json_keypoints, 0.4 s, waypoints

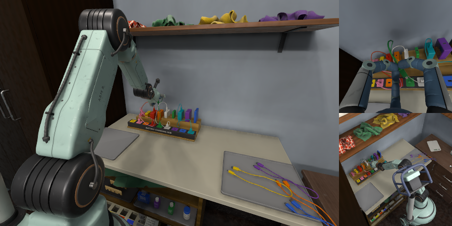R 694 141 245, 88 15 -45, -22 -71 -67, 3, tips 0 -2 132, 13 7 132, -11 6 131. Base. Camera -149 -291 551, 85 35 -40, 38 -93 0
{"arm": {"points": [588.3, 122.5, 299.3, 696.4, 149.3, 253.2, 691.4, 132.6, 237.7], "thumb": [0.0, -1.7, 131.8], "index": [12.8, 7.5, 132.2], "middle": [-10.6, 6.5, 130.8]}, "base": [0.0, 0.0, 0.000]}

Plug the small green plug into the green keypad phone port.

{"arm": {"points": [716.3, 76.2, 233.0, 835.8, 84.8, 220.7, 833.2, 74.1, 204.1], "thumb": [0.0, 1.0, 129.9], "index": [8.6, 4.5, 129.7], "middle": [-9.3, 5.6, 129.7]}, "base": [0.0, 0.1, 0.000]}
